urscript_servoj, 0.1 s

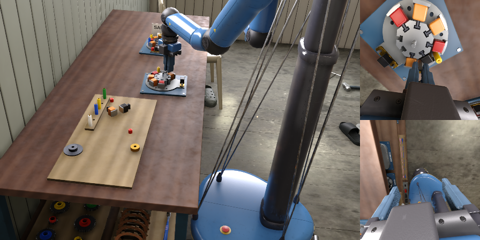R joints 71 -7 121 0 -114 0, 178 -493 108, 0 0 -100, -94 -33 0, 94. L joints -48 29 64 0 -93 104, 431 -173 58, 0 0 -100, 83 -56 0, 11. Torso joints 719. Base. Camera 111 1288 783, 14 -82 -55, -98 -21 5
servoj([1.2316, -0.1307, 2.1123, 0.0007, -1.9852, 0.0057]) # right
rq_move(0) # right
servoj([-0.8364, 0.4983, 1.1250, -0.0013, -1.6261, 1.8140]) # left
rq_move(226) # left
set_torso([0.719])
set_base([0.000, 0.000, 0.0000])

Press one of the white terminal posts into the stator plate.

servoj([1.2269, -0.1268, 2.1070, -0.0008, -1.9853, 0.0097]) # right
servoj([-0.8336, 0.5029, 1.0876, 0.0006, -1.5943, 1.8113]) # left
rq_move(254) # left
set_base([0.000, 0.000, -0.0001])
